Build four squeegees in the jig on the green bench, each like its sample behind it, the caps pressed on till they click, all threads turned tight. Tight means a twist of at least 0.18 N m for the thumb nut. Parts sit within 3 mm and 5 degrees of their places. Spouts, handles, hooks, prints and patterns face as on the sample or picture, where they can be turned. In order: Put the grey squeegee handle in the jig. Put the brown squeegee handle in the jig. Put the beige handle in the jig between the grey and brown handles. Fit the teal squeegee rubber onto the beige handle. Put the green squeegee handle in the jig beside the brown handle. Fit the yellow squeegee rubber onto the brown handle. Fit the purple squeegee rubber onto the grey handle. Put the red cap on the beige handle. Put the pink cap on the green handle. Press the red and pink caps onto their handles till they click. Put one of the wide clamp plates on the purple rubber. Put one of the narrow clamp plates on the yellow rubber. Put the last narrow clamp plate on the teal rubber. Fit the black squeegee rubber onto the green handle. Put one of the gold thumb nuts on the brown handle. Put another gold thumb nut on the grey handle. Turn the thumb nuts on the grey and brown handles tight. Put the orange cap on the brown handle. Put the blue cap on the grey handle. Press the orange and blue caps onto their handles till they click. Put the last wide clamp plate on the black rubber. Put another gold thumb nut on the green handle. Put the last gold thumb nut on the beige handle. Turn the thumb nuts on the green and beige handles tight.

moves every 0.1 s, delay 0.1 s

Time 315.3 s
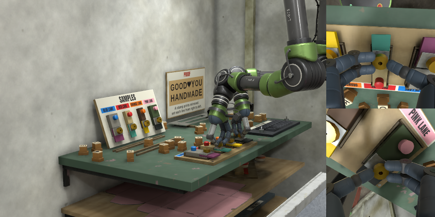C509 R579594696499600506488494599017t500481628i512515629m488516630e662527708 L554594660504600504431506428017t500518628i512483630m488485629e610525600

R501501499499580501500 L500501500499580501500t500493497i500507498m500504499
R500501499499576501500m500492497 L500501500500576501500i500507497m500505499
R500501499499569502500 L500501500500569501500
R500501499499561502500 L500501500501562501500
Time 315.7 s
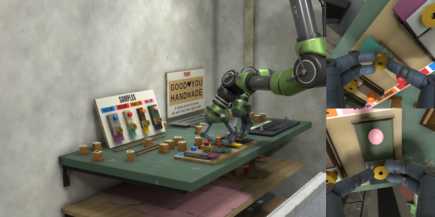C509 R580594696505600505568493573017t500482628i512515630m488516630e673527708 L554594660507600499400507506016t500518628i512484630m488485629e617521592

R499501499499544502500 L500501500501545502500
R499501499499526502500 L499501500
hold
hold
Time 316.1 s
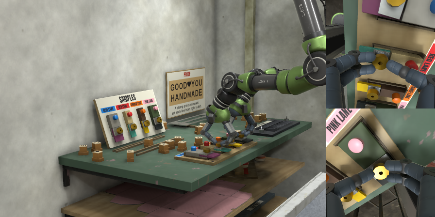C509 R580594696505600501594495534017t500482628i512515630m488516630e678526710 L554594660504600496414506551017t500518628i512484630m488485629e623520590

hold
hold
R499499499t500504498i500496499m500495498 L499500500t500496498i500505498m500503499
R499498499501497500500t500501500i500499500m500499500 L500498500500498500500t500499500i500501500m500501500
R500498499501482500500t500499500i500501500m500501500 L500498499500483500500t500501500i500499500m500499500
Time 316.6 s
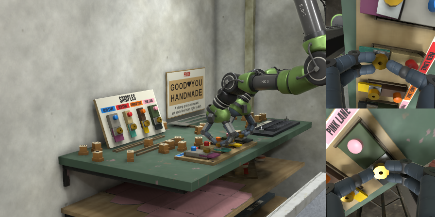C509 R580594696505600501594495532017t500482629i512515630m488516630e678526710 L554594660504600497415505552017t500518628i512483630m488485630e623519590

R500498499501465500500t500497500i500503500m500503500 L500498499500465500500t500503500i500497500m500497500
R501499499500450500500 L500498500501450500500
R501499499500437500500 L500499500501437501500
R500499499499428500500 L500499500500428501500
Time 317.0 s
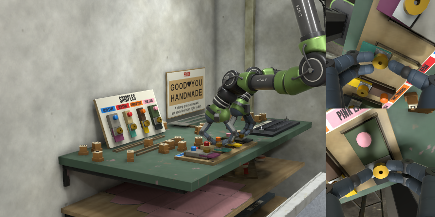C509 R580593696505600504575494565023t500479629i512517630m488519630e677526709 L554593659506600499402506517022t500521628i512481630m488482630e620520590

R500499499499423500500i500503500m500502500 L499499500500423502500
R499499500499421500500 L499499500499421501500i500499500m500498500
R500499500499420500500 L500499500499420501500t500500501
R501499500499427500500t500504501i500495500m500495500 L501499500499428501500t500497502i500505501m500504501
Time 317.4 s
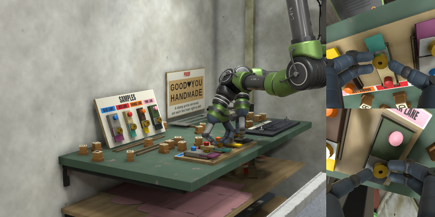C509 R580593696500600507501493600025t500478629i512520630m488521630e667527708 L554593659504600504422506437023t500521628i512480630m488481630e612523596

R501499499499450499500i500495500m500495500 L501500499499450500500t500497501i500505500m500504501
R501500499t500499500i500495500m500495500 Lt500496501i500505500m500504501
R501501499500490499500t500501500i500500499m500500499 L501501499t500499499i500501499m500500499
R502501500500504500500t500505497i500498498m500498498 L502501500500504500500t500496497i500503498m500502498
